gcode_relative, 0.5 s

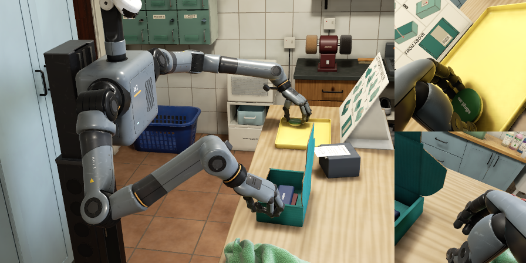R 554 -302 962, 1 31 -95, 100 -5 0, 32, tips 17 22 123, 26 71 125, 6 71 124, -13 40 67. L 579 570 867, 1 0 -100, -94 33 -1, 50, tips 16 -14 123, 27 -81 124, 6 -79 124, -15 -74 121. Base. Camera 704 -1454 1688, -25 89 -39, 97 24 -5

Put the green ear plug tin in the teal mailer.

T1 G91 G1 X0.0 Y0.0 Z0.0 A0.0 B0.0 C0.0 S32.5
T2 G91 G1 X0.4 Y-21.9 Z53.6 A0.0 B0.0 C0.0 S35.0
